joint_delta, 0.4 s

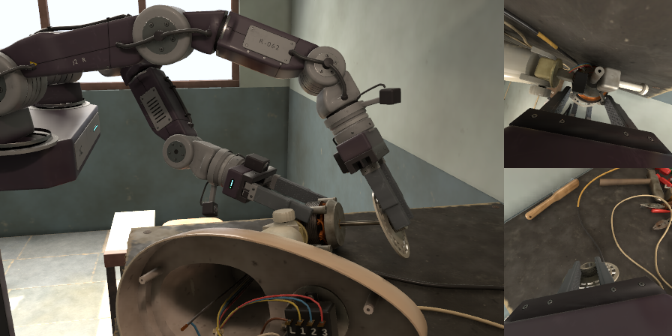R joints 13 68 42 -27 42 -145, 680 -416 83, 40 -41 -82, -57 -81 13, 32. L joints -51 77 64 24 -38 -8, 560 -334 74, 78 -58 -25, 56 82 -13, 77. Torso joints 662. Camera 331 -1040 374, 17 94 -30, 98 -18 0

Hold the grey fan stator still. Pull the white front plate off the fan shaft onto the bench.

R499497511475478521468 L500498506497496501490
